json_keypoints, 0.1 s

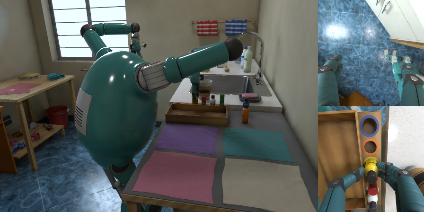R 395 -70 79, -1 0 -100, 73 69 0, 24, tips 0 -22 145, 12 19 146, -12 20 147. L 319 454 206, 0 0 -100, 0 -100 0, 126, tips 0 75 145, 12 -74 147, -12 -74 147. Base. Camera -469 -1082 524, 49 80 -35, 84 -54 -4
{"right": {"points": [395.1, -70.5, 198.7, 378.5, -85.2, 78.7, 410.5, -54.8, 78.7], "thumb": [0.0, -21.6, 145.3], "index": [11.5, 19.4, 146.0], "middle": [-11.5, 20.0, 146.6]}, "left": {"points": [318.8, 454.5, 325.8, 318.8, 381.4, 205.8, 318.8, 527.5, 205.8], "thumb": [0.0, 75.1, 145.4], "index": [11.5, -74.1, 146.5], "middle": [-11.5, -74.1, 146.5]}, "base": [0.0, 0.0, 0.000]}

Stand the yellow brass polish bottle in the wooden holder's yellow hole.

{"right": {"points": [395.1, -70.4, 190.7, 383.8, -80.1, 70.7, 405.2, -59.8, 70.7], "thumb": [0.0, -11.6, 142.1], "index": [11.5, 11.9, 143.4], "middle": [-11.5, 10.5, 143.8]}, "left": {"points": [318.6, 454.5, 325.6, 318.6, 381.4, 205.7, 318.8, 527.5, 205.5]}, "base": [-0.1, 0.0, 0.000]}
